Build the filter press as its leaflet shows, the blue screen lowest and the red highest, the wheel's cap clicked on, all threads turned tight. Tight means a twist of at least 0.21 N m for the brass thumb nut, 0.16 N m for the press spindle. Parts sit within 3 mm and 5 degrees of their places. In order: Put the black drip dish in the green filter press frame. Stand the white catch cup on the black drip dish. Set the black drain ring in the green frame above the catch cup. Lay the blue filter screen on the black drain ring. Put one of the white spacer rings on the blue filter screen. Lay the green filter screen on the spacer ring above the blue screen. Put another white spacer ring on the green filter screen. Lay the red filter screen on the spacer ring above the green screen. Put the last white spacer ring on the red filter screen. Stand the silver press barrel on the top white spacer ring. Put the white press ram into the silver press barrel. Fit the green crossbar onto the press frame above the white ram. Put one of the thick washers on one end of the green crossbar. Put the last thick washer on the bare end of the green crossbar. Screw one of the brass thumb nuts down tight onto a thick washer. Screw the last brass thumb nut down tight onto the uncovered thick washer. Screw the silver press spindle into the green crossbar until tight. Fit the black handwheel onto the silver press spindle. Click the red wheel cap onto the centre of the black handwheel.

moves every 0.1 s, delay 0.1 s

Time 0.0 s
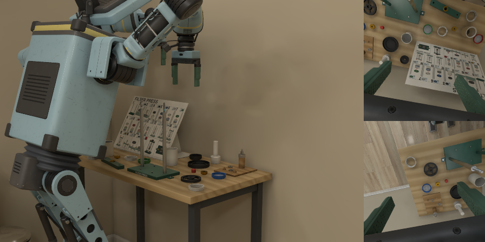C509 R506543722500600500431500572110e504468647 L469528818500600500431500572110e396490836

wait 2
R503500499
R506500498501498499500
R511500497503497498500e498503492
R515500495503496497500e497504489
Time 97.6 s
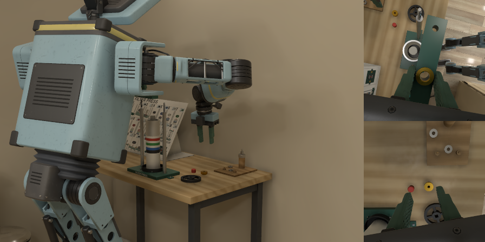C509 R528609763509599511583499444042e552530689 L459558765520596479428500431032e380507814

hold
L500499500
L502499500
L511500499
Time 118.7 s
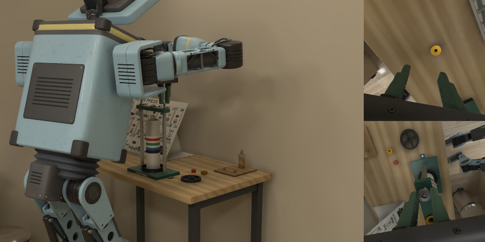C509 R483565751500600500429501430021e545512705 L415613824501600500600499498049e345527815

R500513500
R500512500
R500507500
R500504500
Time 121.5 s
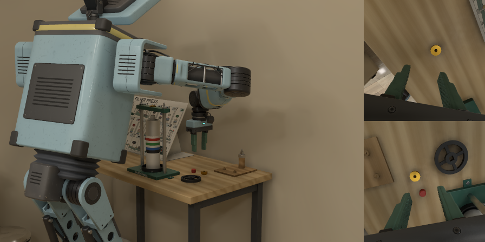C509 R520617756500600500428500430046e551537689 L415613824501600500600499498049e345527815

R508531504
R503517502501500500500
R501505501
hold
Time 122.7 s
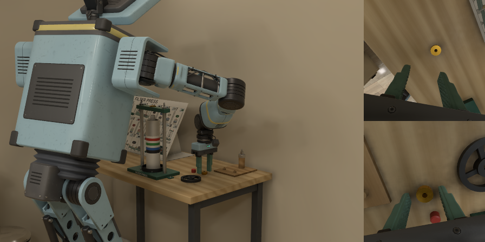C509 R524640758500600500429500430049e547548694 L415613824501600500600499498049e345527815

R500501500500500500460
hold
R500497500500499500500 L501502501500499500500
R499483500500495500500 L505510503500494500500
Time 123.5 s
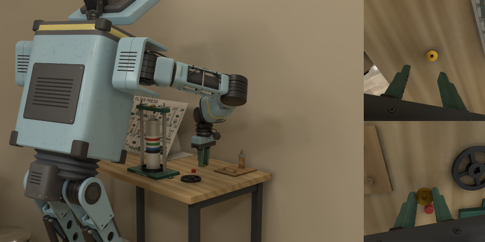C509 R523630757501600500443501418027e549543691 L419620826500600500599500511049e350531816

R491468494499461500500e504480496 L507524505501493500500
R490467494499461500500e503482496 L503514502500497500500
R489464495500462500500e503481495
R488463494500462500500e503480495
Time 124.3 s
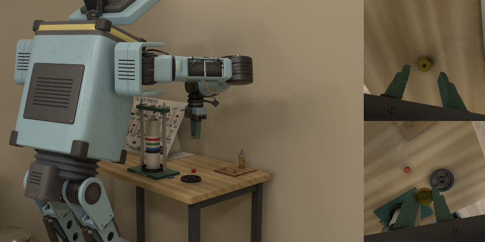C509 R515599752501600500550499414027e553525687 L422630829500600500597500523049e356537816

R482464494500462500500e499483501
R481464494500461500500e499483502
R480465494499461500500e499483503
R479467495499462500500e497484507
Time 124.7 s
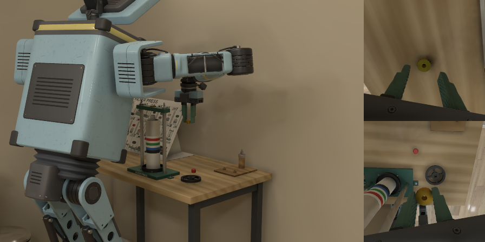C509 R507582750501600501589499455027e553517687 L422630829500600500597500523049e356537816

R477467496500462500500e496484509
R476469497499462500500e495486513
R475471498499462500500e494486515
R475473500500463501500e493485515
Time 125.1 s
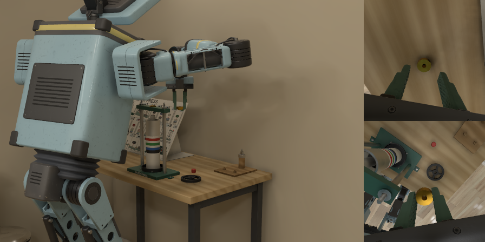C509 R498568747502600500599498511027e551511691 L422630829500600500597500523049e356537816

R476479500500465501500
R482489500500474500500
R488498500500483500500
R494502500500492500500
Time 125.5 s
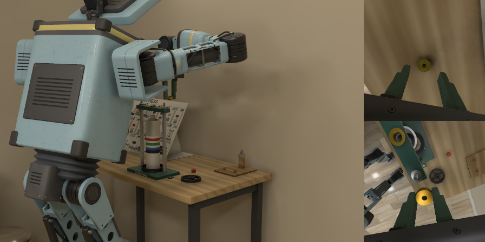C509 R488559747501600501583498556027e548506697 L422630829500600500597500523049e356537816

hold
R500500500500500500500
hold
R500500501
R497501504500496500500
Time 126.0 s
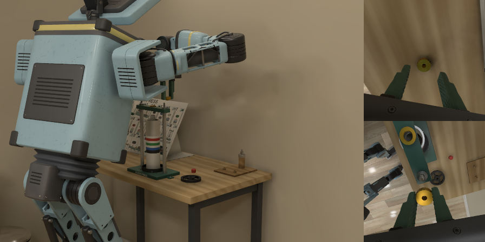C509 R487560747501600500578499562027e547506699 L422630829500600500597500523049e356537816

R494501508500493500500
R493501510500492500500
R494501509500493500500
R496503506500495500500
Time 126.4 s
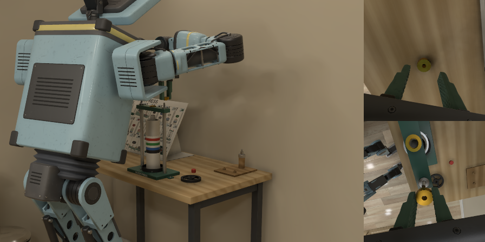C509 R484560750501600500572499570027e546507702 L422630829500600500597500524049e356537816

R498505503 L500500500
R499505501500499500500
R499504500
R500505500
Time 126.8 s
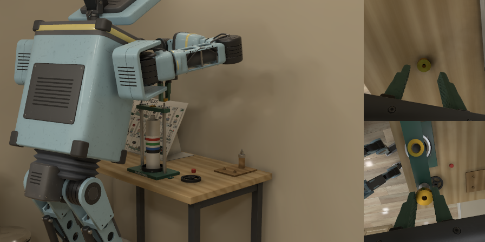C509 R483562751501600500569499572027e545508705 L422630829500600500597500523049e356537816

R500506500
R500504500e500499499
hold
hold
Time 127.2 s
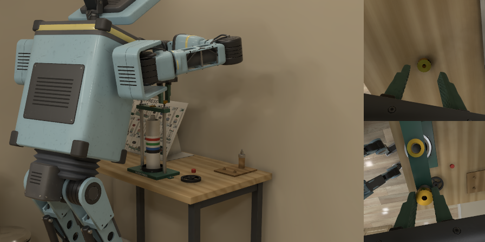C509 R483564751501600500569499572027e545509705 L422630829500600500597500524049e356537816

hold
R500503500
R500505500
R500507500
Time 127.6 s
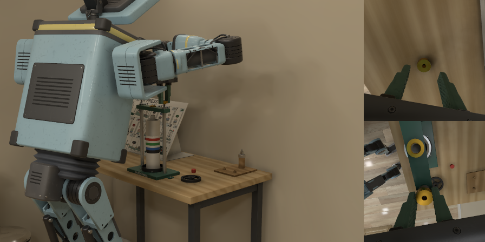C509 R483565751501600500569499572027e545509705 L422630829500600500597500523049e356537816

R500506500500503500500
R500503500500523500500
R500501500500544501500e500495498
R500501500500554500500
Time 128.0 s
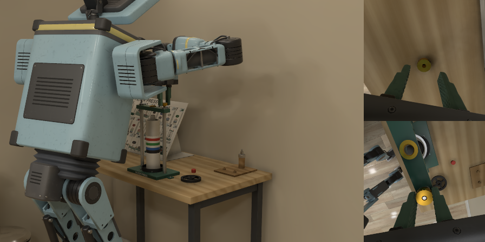C509 R483566751501600500584499555027e545510705 L422630829500600500597500523049e356537816

R500501500500555500500
R500501500500556500500e500495499
R500501500500556500500
R500501500500556500500
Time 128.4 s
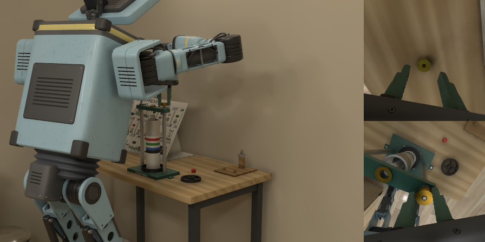C509 R483566751501600500597499476026e545507704 L422630829500600500597500523049e356537816

R500501500500556500500e499493499
R500501500500556500500
R500501500500555500500
R500501500500555500500e498492499
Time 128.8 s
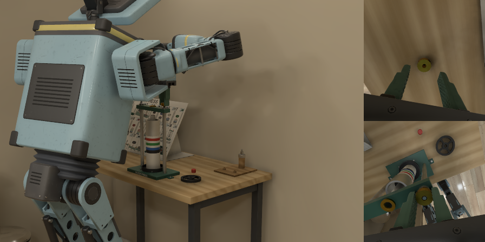C509 R483567751501600500548500412026e544505704 L422630829500600500597500523049e356537816

R500501500500556500500
R500501500500556500500
R500501500500556500500e499494499
R500501500500556500500
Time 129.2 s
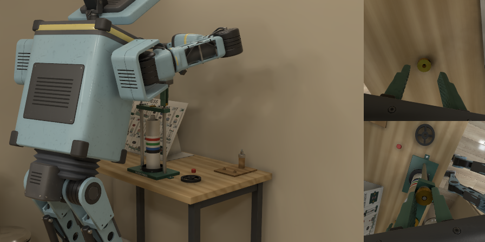C509 R483567751501600500468500405026e544502704 L422630829500600500597500524049e356537816

R500501500500556500500e497492500
R500501500500556500500
R500501500500556500500e497490499
R500501500500555500500
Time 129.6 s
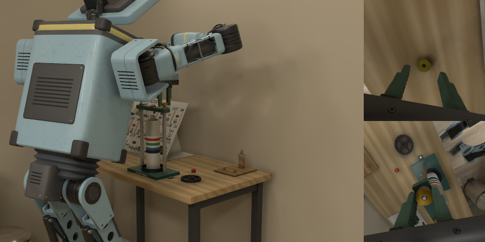C509 R483567751501600500408501460026e543499703 L422630829500600500597500524049e356537816

R500501500500555500500
R500500500500556500500e497490499
R500500500500556500500
R500500500500556500500
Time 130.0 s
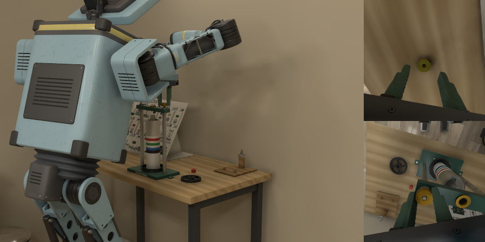C509 R483567751501600500409501540026e542494703 L422630829500600500597500523049e356537816

R500500500500556500500e496490500
R500500500500555500500
R501500500500555500500
R501500500500556500500e496489498
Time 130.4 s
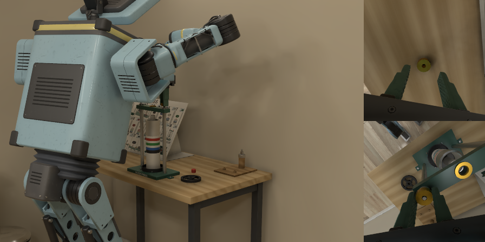C509 R483567751501600500468500595026e540490703 L422630829500600500597500524049e356537816

R501500500500552500500
R500500500500533500500
hold
R500500500500502500500
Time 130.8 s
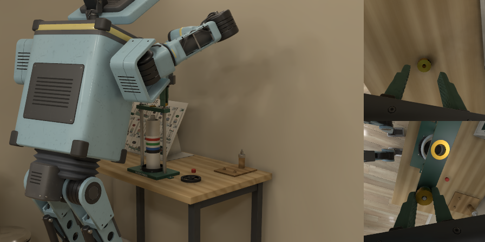C509 R483567751501600500527500596026e538487702 L422630829500600500597500524049e356537816

hold
hold
R501500500500477500510
R500500500500454500500e503508501
R501500500500446500500
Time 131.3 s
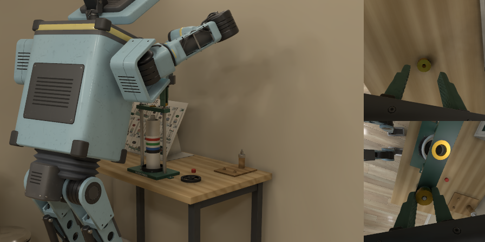C509 R483567751501600500515500599026e539488702 L422630829500600500597500523049e356537816

R500500500500445500500e504509501
R500500500500445500500
R500501500500445500500
R500501500500445500500e503509501
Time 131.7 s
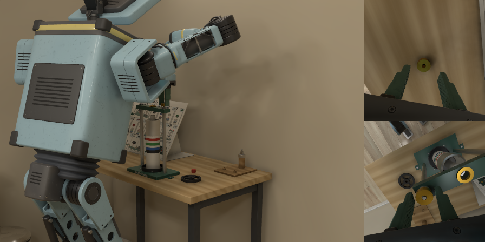C509 R483567751501600500438500579036e541492703 L422630829500600500597500523049e356537816

R500500500500445500500
R500499501500445500500
R500501500500445500500e503509501
R500500500500445500500
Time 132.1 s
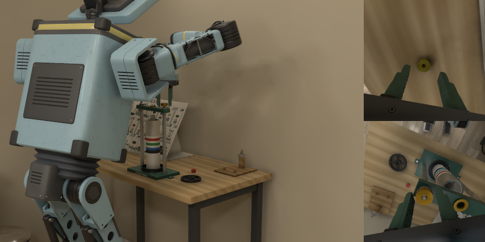C509 R483567751501600500400501509036e542496703 L422630829500600500597500524049e356537815

R500500500500444500500e502507501
R500500500500445500500
R500500500500445500500e502507501
R500500500500445500500
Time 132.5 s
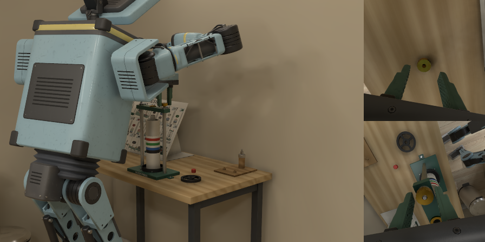C509 R483567751501600500426501433036e543500703 L422630829500600500597500523049e356537816

R501500500501445500500e502506499
R500500500501445500500
R499500500500445500500
R500501500500445499500e501506502
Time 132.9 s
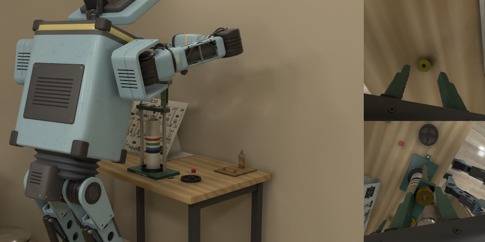C509 R483567751500600501498501400036e544503703 L422630829500600500597500524049e356537816

R500500501500445500500
R500500500500444500500e501506501
R500500500500444500500
R500500500500445500500e501503500
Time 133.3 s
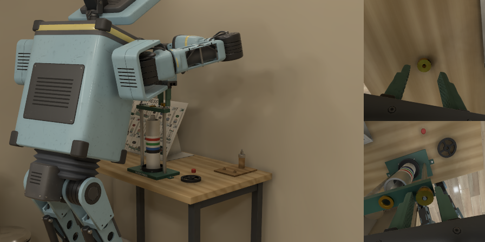C509 R483567751501600500572499431036e545506704 L422630829500600500597500523049e356537816

R500500500500445500500
R500500500501445500500
R500501500500445500500e501506501
R500500500500445500500
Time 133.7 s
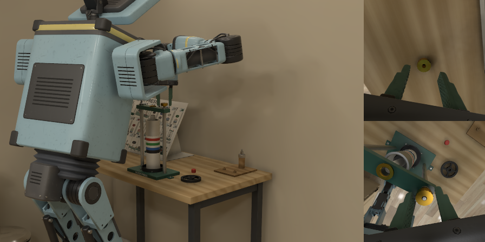C509 R483567751501600500600499506036e545508704 L422630829500600500597500524049e356537816

R500499500500452500483
R500500500500491500500e500500500
R500501500500532500500
R500501500500552500500
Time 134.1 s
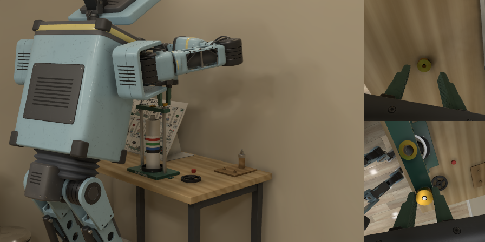C509 R483567751501600500583499556027e545510705 L422630829500600500597500523049e356537816

R500501500500556500500e499494499
R500501500500556500490
R500501500500556500500
R500501500500556500500e499492499
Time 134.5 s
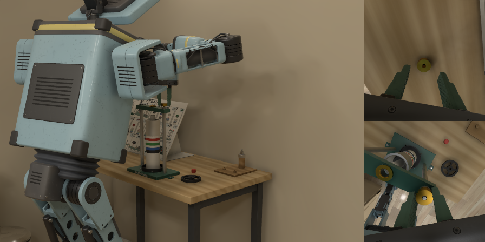C509 R483567751501600500598499481027e545507704 L422630829500600500597500524049e356537816

R500501500500556500500
R500501500500556500500
R500501500500555500500e498493500
R500501500500555500500
